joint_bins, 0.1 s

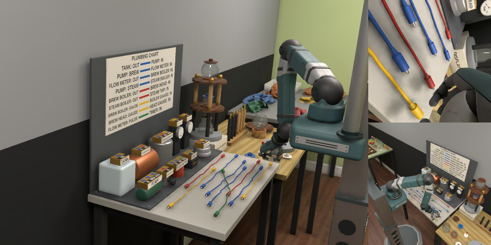R joints 48 64 129 -55 -52, 320 -316 27, -18 -51 -84, 98 -15 -12, 13, tips 17 27 106, 18 67 108, 6 43 74. Torso joints 779. Base. Camera -194 1718 777, 43 -86 -27, -89 -46 6

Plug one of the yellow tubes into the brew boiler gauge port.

128 129 127 128 128 36 128 128 128 128 128 128 128 128 128 128 128 128 128
